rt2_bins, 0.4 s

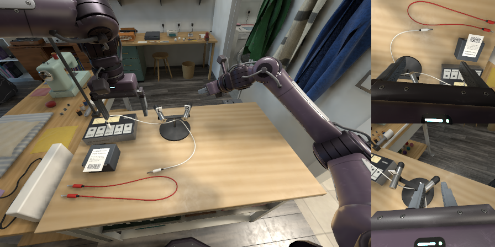R 689 -167 282, 67 41 -61, 50 -86 -2, 32. L 494 134 342, 0 0 -100, 0 100 0, 110. Base. Head -7 45. Camera 137 -11 634, 70 -9 -71, -12 -99 0

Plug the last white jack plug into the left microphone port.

0 117 149 117 158 156 114 181 128 128 128 128 128 128 0 128 128 128 128 128
